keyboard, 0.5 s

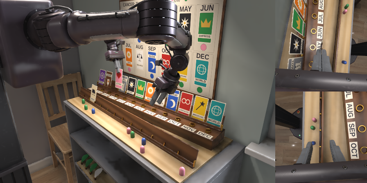R 71 353 798, -41 89 19, 69 17 70, 40. L -119 308 1160, 24 86 -45, -72 -15 -68, 0. Base. Camera 1428, -1 36 93, 100 2 0

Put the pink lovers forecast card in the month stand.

L> a53 f13 w99 q2 l3
